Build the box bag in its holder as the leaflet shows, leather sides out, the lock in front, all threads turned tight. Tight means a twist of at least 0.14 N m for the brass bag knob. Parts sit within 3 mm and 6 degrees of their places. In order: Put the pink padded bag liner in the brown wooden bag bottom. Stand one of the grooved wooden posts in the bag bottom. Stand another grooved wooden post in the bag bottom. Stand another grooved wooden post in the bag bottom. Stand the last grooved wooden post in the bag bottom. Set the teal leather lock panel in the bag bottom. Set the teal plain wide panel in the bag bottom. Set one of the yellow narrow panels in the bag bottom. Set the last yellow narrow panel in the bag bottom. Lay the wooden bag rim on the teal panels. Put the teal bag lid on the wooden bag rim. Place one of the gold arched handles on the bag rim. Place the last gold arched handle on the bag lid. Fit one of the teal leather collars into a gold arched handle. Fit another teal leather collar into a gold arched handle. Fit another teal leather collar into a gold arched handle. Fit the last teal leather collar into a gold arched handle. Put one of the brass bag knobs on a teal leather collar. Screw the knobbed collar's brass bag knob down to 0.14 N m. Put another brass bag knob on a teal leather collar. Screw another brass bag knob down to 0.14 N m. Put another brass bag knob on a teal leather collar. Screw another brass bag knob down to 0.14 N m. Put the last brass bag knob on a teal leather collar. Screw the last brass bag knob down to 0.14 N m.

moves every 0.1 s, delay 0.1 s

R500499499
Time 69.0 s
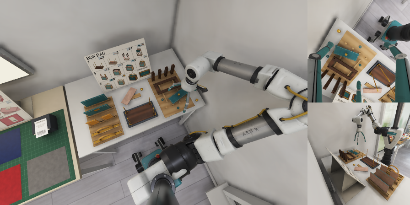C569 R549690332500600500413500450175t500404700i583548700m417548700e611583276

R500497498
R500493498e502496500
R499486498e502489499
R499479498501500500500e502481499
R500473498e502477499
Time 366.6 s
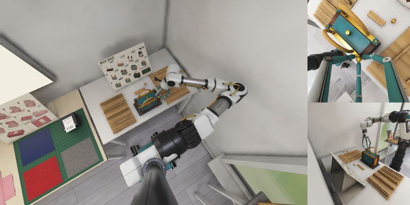C569 R514744357473595485564530571022t500482699i514510699m485508699e615667327

R499499499519432511500m498501500
R500498499520432511500i502500500
R500499499519432511500
R500499498519432511500
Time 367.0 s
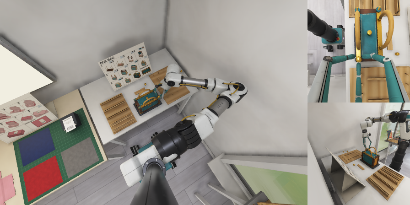C569 R514745357473595484491514599025t500481699i516510699m483509699e615667327

R499499498519432511500
R499498499519432511500i500500501
R499498499519432511500
R499499499519432511500
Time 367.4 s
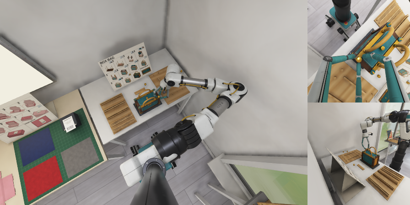C569 R514745357473595484424489564026t500481699i517510699m483509699e615667327

R499499498519432511500
R499499498519433511500
R499499498520433511500
R499499499520432511500
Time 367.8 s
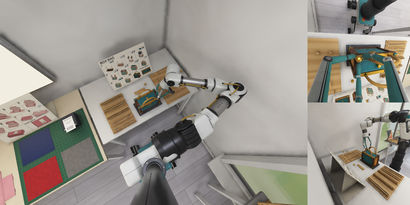C569 R514745357474595484405472489026t500481699i517510700m483509699e615668328

R499499499520432511500
R500499499519432511500
R500499498519432511500
R500499498519432511500
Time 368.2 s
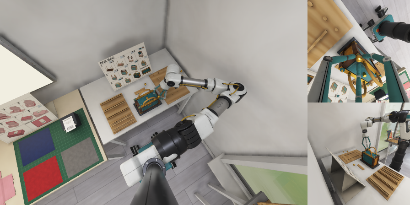C569 R514745357474595485446472420026t500481699i517510700m483509699e615668327

R499498498519432511500
R499498499519432511500
R499499499519432511500
R499499499520432511500
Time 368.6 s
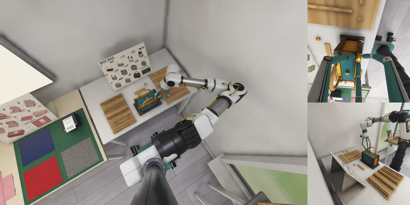C569 R514745357474595484522490403026t500481699i517510700m483509699e615668327

R500499498520433511500
R500499498518436511500
R500499499513454508500
R499499499
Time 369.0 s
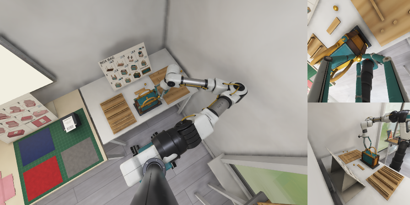C569 R514745357473595485582514445026t500481699i517510700m483509699e615667327

R499499499503491501500
hold
hold
hold
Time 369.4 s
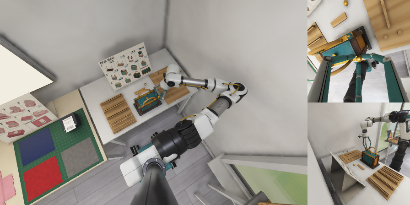C569 R514745357473595485589518458026t500481699i517510700m483509699e615667327

Rt500504500i495497499m504498500
Ri495497499
Rt500504500i496497500m504498500
Rt500499500i501500500m504498500
Rt500501500i499499500m501500500
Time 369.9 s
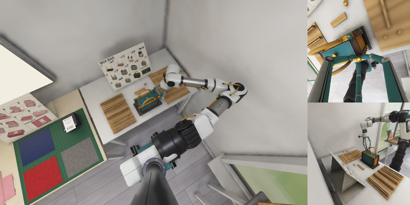C569 R514745357473595485589518458019t500483699i514508700m487507700e615667327

Rt500505498i493496497m506497497
Ri493496498m505497498
Rt500504499i495497498
Ri495497498
Rm505497498
R499498498497511499500t500504499
R499498498491531495500
R499498499486549492500
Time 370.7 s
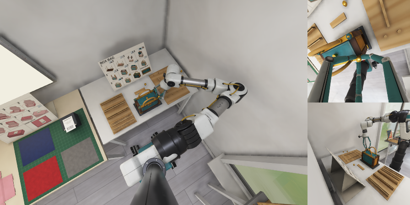C569 R514745357473595485586517452016t500485699i513507699m488507699e615667327

R499499499483560490500
R499499499482563490500i493500499
R499499499482565490500
R500498498482565489500i492500498m504494498
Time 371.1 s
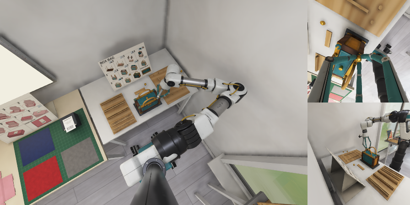C569 R514745357473595485539496408016t500486699i514506699m488508699e615668327

R499499498482565489500
R499499499482564489500
R499499499482564489500i496497499
R500499499481565489500
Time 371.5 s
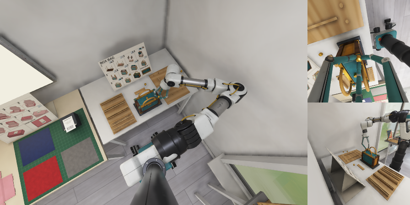C569 R514745357473595485465476409015t500485699i511508699m488507699e615668327

R500499499481565490500
R500500499482565490500
R500500498482564489500t500504499i494496497m504494498
R500500498482564489500i493495497m505493498
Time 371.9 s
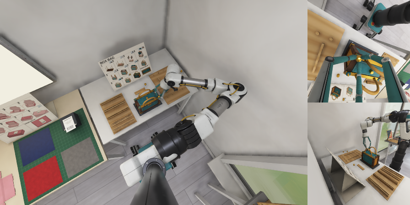C569 R514745357473595485412469464016t500486699i512508700m489508699e615668327

R500499498481565489500t500505499i492495497m506493498
R500499499482565490500t500505498i493495497
R500499498482565490500
R500500498482564490500
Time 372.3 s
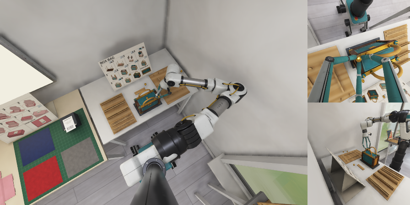C569 R514745357473595485410481539015t500486699i512508699m489508699e615668327

R500500498481565489500
R500500498481565489500
R500499498481565489500
R499499498482564490500
